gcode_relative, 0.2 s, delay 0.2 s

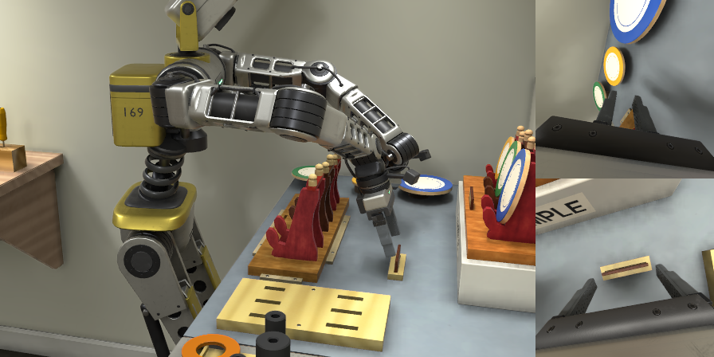R 499 -182 67, 33 -7 -94, -21 -98 -1, 104. L 506 178 90, -16 78 -60, 1 -61 -79, 29. Base. Camera 296 -1525 640, -5 95 -31, 100 5 0

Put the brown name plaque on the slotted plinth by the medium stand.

T1 G91 G1 X0.6 Y0.1 Z-0.8 A-0.1 B0.0 C0.2 S103.9
T2 G91 G1 X1.4 Y16.9 Z-8.1 A1.9 B-0.9 C0.5 S29.0
